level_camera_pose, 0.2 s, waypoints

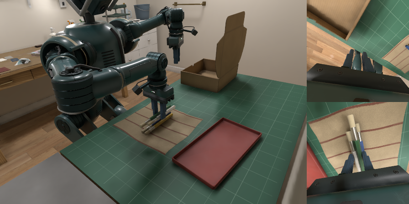R -4 417 641, 0 100 0, -75 0 66, 27. L 99 317 980, 1 100 -1, -34 0 -94, 26. Base. Camera 468, -3 49 87, 100 6 0
R499604410500600500425500566027 L525579495501600499466500406026 B500500500

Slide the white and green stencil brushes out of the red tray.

R499605410500600501425500566022
